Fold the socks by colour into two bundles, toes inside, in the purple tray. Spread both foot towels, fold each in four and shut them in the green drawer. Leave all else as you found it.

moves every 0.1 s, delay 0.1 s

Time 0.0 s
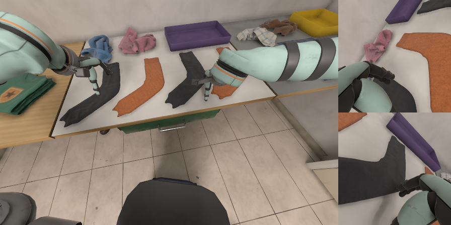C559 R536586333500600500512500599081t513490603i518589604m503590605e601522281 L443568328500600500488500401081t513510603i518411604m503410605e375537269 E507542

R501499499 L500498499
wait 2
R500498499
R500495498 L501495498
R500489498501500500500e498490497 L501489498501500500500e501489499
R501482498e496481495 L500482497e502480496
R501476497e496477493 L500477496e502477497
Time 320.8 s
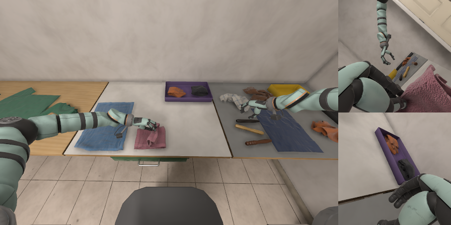C549 R606613351499600503449497586032t513517604i517561605m503562605e621521276 L479627336558581501419558499002t512469604i518455606m502454607e393567293 E500545

L483510499500500497500
L483511499500500497500
L483512498500500497500
L484512498500500497500
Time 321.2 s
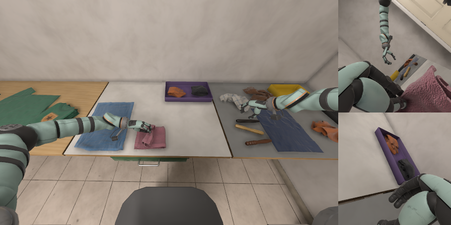C549 R606613351499600503449497586032t513517604i517561605m503562605e621521276 L472633336562578500422562499002t512469604i518455606m502454607e392572290 E500545

L485513499500500496500
L485514499500500496500
L487513498500500497500
L489510499500500498500
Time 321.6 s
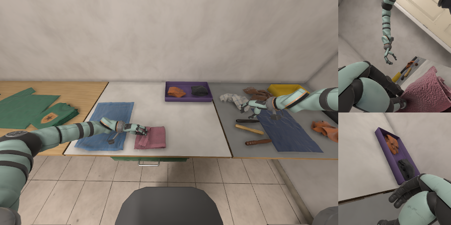C549 R606613351499600503449497586032t513517604i517561605m503562605e621521276 L466639336566575500425566499002t512468604i518455606m502453607e392577288 E500545

L494505499
hold
hold
hold
L505490499500500502500
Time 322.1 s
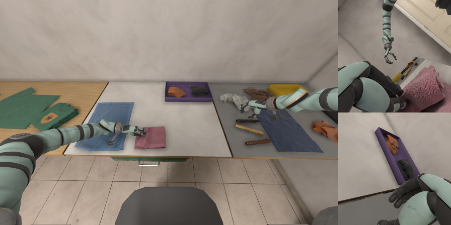C549 R606613351499600503449497586032t513517604i517561605m503562605e621521276 L464641336567574500426567499002t512468604i518455606m502453607e393578288 E500545

L512480499500500504500
L516475499501500505500
L518473499500500506500
L519473500500500506500
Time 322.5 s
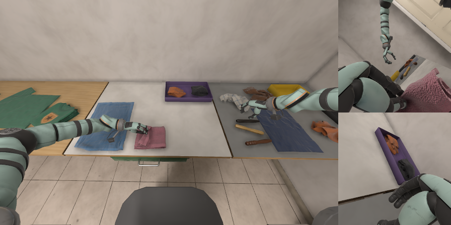C549 R606613351499600503449497586032t513517604i517561605m503562605e621521276 L471631336561580500420561499002t512469604i518455606m502454607e390570290 E500545

L520475500500500506500
L521477499500500506500
L522479499500500505500
L522479500500500505500
